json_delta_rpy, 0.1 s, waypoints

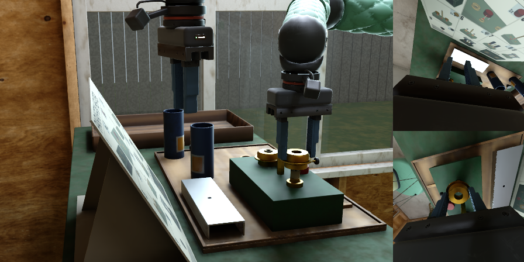R 669 365 137, 0 0 -100, 90 43 0, 48. L 852 512 252, 0 0 -100, 61 -79 0, 29. Camera 690 1215 388, 19 -95 -24, -98 -20 -1

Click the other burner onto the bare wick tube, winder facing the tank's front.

{"right": {"position": {"x": 0.4, "y": -0.3, "z": -9.5}, "rotation": {"roll": -0.1, "pitch": 0.4, "yaw": -0.1}, "grip": 0.33}, "left": {"position": {"x": 0.1, "y": -0.4, "z": 0.1}, "rotation": {"roll": 0.3, "pitch": 0.5, "yaw": -0.4}}}
